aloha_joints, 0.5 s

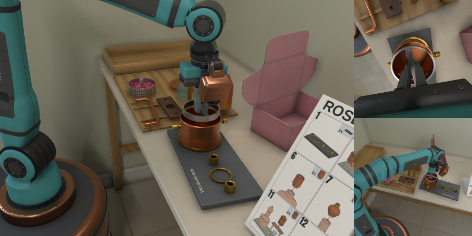R joints 27 -1 108 0 74 62, 573 -255 120, 0 0 -100, 100 3 0, 11. Camera 324 -1004 531, 21 84 -49, 97 -23 2
[0.463, -0.024, 1.879, 0.003, 1.285, 1.074, 0.10]

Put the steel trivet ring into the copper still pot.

[0.463, -0.002, 1.956, 0.003, 1.185, 1.075, 0.00]
